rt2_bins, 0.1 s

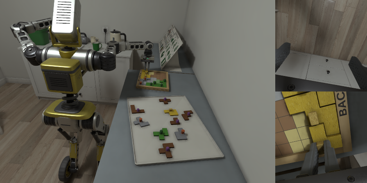R 473 -449 46, 0 0 -100, 4 100 0, 12. L 469 254 195, 0 0 -100, 0 100 0, 110. Base. Camera -833 -462 644, 84 5 -54, 9 -99 4

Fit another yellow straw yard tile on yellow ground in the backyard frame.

0 128 128 126 128 128 128 255 128 128 128 128 128 128 0 128 128 128
